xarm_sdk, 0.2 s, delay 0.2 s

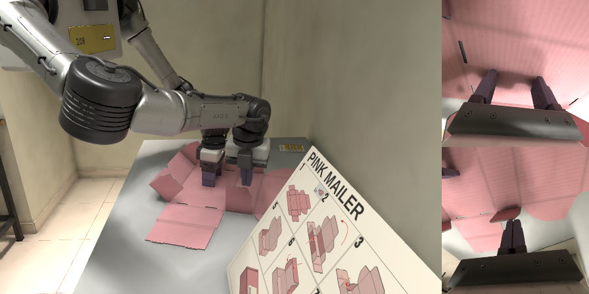R 526 -124 108, -1 14 -99, 100 -4 -1, 0. L 398 34 16, -5 0 -100, -3 -100 0, 65. Base. Camera 616 -825 483, -20 90 -38, 98 22 0
right.set_servo_cartesian([526.2, -123.7, 108.5, -179.4, -8.0, 87.7])
right.set_gripper_position(0)
left.set_servo_cartesian([398.0, 33.8, 15.6, 179.9, 2.9, -1.8])
left.set_gripper_position(590)
base.move(0.0, 0.0, 0.0)

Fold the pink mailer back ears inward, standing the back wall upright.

right.set_servo_cartesian([553.9, -127.7, 54.9, -179.1, -8.1, 87.2])
right.set_gripper_position(45)
left.set_servo_cartesian([394.5, 35.6, 3.9, 180.0, 4.0, -2.1])
left.set_gripper_position(594)
base.move(0.0, -0.1, 0.0)
